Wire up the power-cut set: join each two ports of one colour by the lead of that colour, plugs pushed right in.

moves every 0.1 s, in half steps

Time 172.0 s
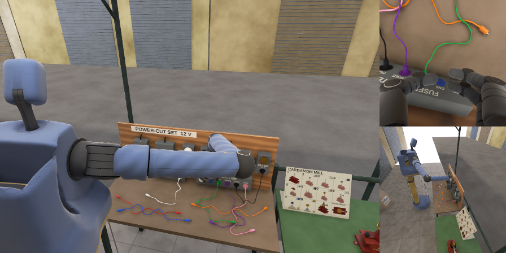C527 R534764569500599514400501495021t500478658i515521660m485521660e556648456

R383480493499468503500e496502521
R382486491498468501500t500499500m500501500
R380492492498466501500
R379496492501466502500t500499500i500501500m500501500
R382498491501468502500
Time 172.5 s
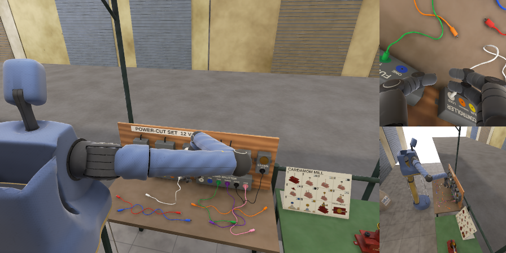C527 R502761567496599513406501465023t500477658i515522660m485522661e553651463

R382498491498468501500t500499500i500502500m500501500
R382496491498468501500i500501500e480522551
R381496494498468501500t500498501i500501500m500502500e477522555
R382498491500468500500i500501500e473526556
R380498492500468500500t500498500e470528559
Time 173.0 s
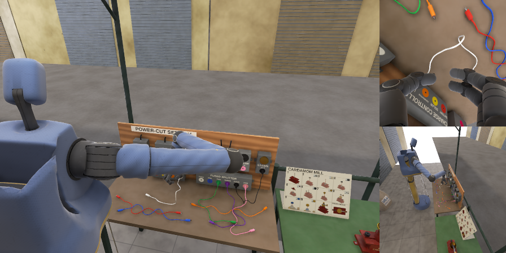C527 R471761565492599511421501439026t500475659i515523660m485524661e547657477

R382498491498468501500i500501500
R382498491498468501500i500501500m500501500
R382502491500468500500
R385512492501468502500i500501500e453530566
R400540492498472501500t500499500e458510566
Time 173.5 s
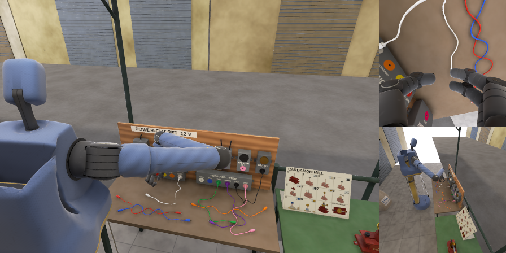C527 R442762564490599509440501420028t500474658i515525660m485525661e535666496

R420568493500478500500e462496562
R450588494500488500500e473512535
R479598496501494502500e482538503
R496582495501498502500
R501556497
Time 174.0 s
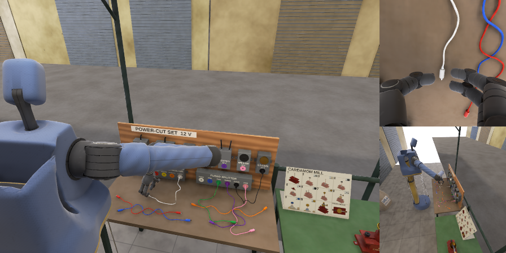C527 R428785563488599506453500412030t500473658i515525660m485525661e527671505

R501526497
R499506498
hold
hold
hold
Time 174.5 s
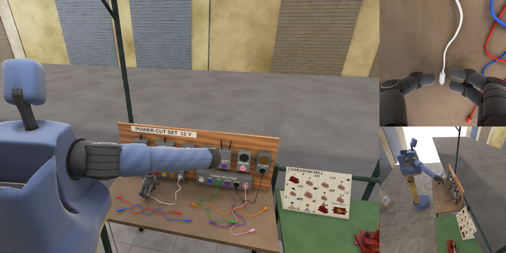C527 R428789563488599506452500412030t500473658i515525660m485525661e527673504

hold
R497498499
hold
R498498501
hold
R497498499
hold
Rt500501500i500499499m500499499
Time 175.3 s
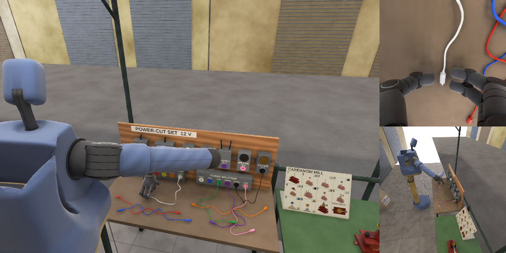C527 R428789563488599507452500412030t500473658i515525660m485525661e527673505

R497506499500502500500t500503499i500498499m500497499
R496514500t500504500i500496500m500497500
R495516498500502500500t500501500i500499500m500499500
R496514500t500503499i500497499m500497499
R497512499t500499500i500499500m500499500
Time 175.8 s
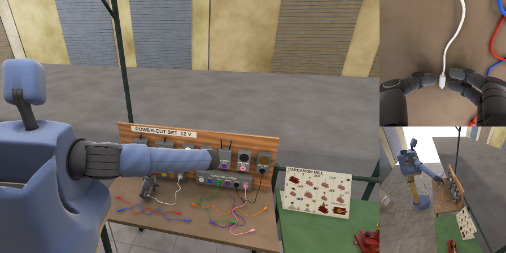C527 R427793563488599506451500413024t500476658i515522660m485522660e526675504

R497508499t500502499i500498499m500497499
R497506499t500502501i500499501m500499501
R497506499t500502500i500499500m500498500
Rt500501501i500499501m500500501
Rt500502499i500498499m500498499
Rt500503501i500497501m500496500
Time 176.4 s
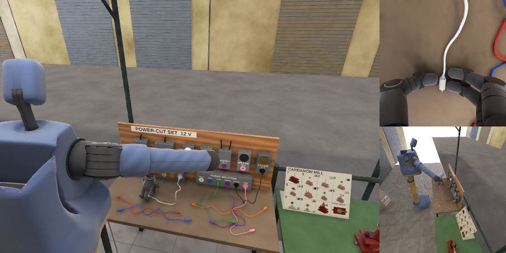C527 R427795563488599506451500413019t500479658i515520659m485520660e525677504

Rt500504501i500496501m500495500
Rt500504501i500496501m500495501
Rt500504500i500496501m500495500
Rt500504500i500495501m500495500
Rt500499499i500495500m500499499
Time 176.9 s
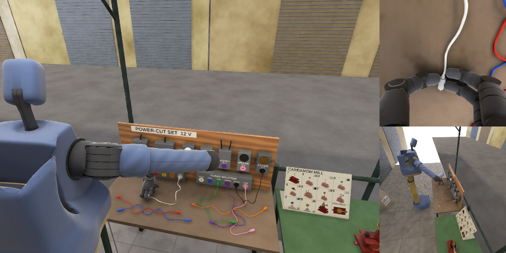C527 R427795563488599506451500413008t500484659i515514660m485513661e525677504

Ri500495500
Rt500499499i500495500m500500499
Ri500495500
Ri500495500
Ri500495500
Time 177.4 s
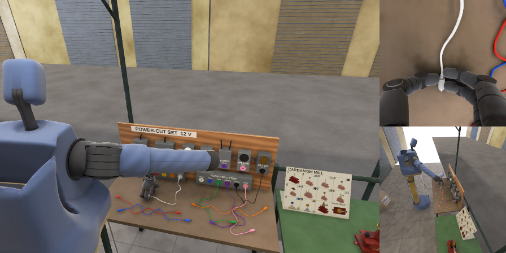C527 R427795563488599506451500413007t500482659i515509660m485513660e525677504

Ri500495500
Rt500502500i500499500
Rt500505498i500498498m500497499
Ri500498498
Rt500505497i500497498m500496498
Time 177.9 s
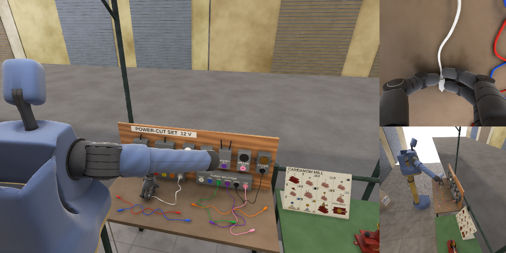C527 R427795563488599507451500413005t500483659i515507660m485514660e525677504

Rt500505498
Rt500506498i500496498m500495498
hold
Rt500506497i500495497m500494497
Rt500506497
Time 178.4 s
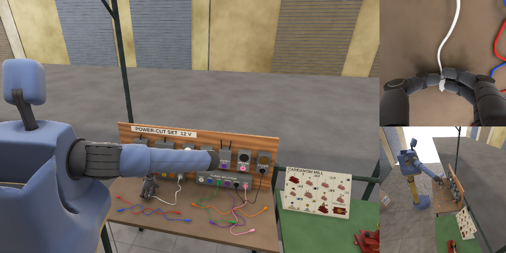C527 R427795563488599507451500413004t500484658i515507660m485514660e525677504

Ri500494497m500493497
Ri500495497m500494497
hold
hold
R496472500500502500500
R486444503500504500500
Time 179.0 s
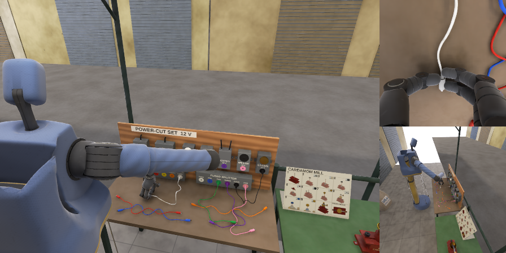C527 R427791563488599507450500413004t500484658i515507660m485514660e526676504

R461426520502508499500t500505498i500496498m500495498
R434420535500512500500t500506497i500495497m500494497e464478560
R418420542499514498500i500494497m500493497e449478576
R414420543499514498500t500508496e441478579
R414422543499516498500i500493496m500492496
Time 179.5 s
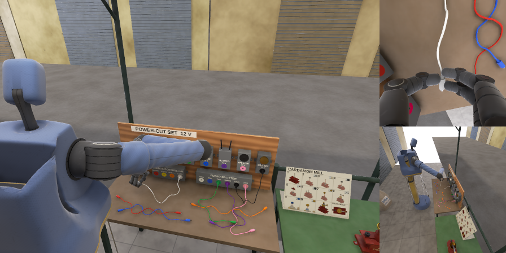C527 R409771573489599509441500420003t500484658i515507660m485514661e516670520

R414422543500516500500
R414422543500516500500
R419422541499518498500t500508496i500493496
R446418537499526498500
R483420526500534500500e484434535
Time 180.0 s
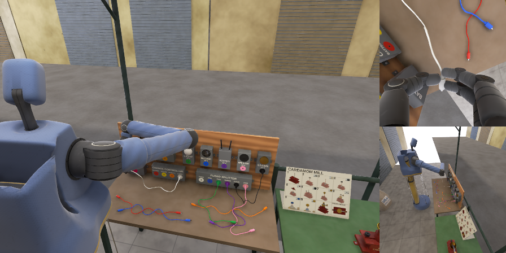C527 R390750584491599510425500433003t500485658i515506660m485514661e498663538

R543446505500536500500m500491496e536396505
R592476483500532500500e576378474
R615496469500528500500e591380453
R618502466500526500500e584392445
R615504469500526500500e583434432
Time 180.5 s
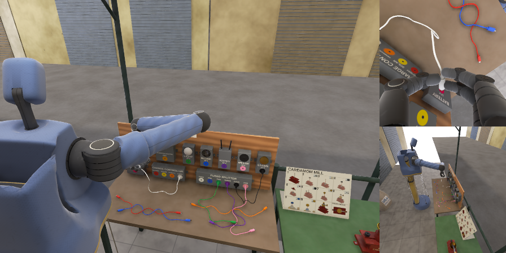C527 R413746580494599513411501455003t500484658i515506660m485513661e514633533

R613506470498526501500e584476419
R612510468498524501500i500494497m500492496e583496411
R613508470500524500500t500506497i500495498m500493497
R615512469499526498500
R611514471499526498500
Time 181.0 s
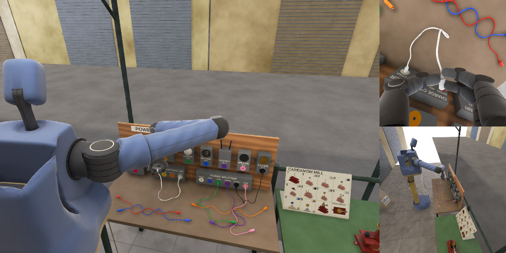C527 R448750572497599514402500480003t500484659i515506660m485513661e535630509

R611518471499524498500t500507497e560504407
R610522473499524498500e554502409
R611526475500524500500e546506411
R609532476500524500500e542510412
R608538479502522499500e535510419
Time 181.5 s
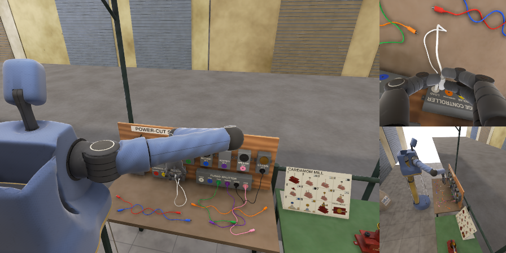C527 R478757565500599514400499502003t500484659i515506661m485513661e548631485

R604544480502520499500t500507496i500494496m500493496e528510429
R600554482500520500500e521514440
R598558487500520500500t500508496i500493496m500492496
R596562492501520497500t500509495i500492496m500491495
R590560499501518497500
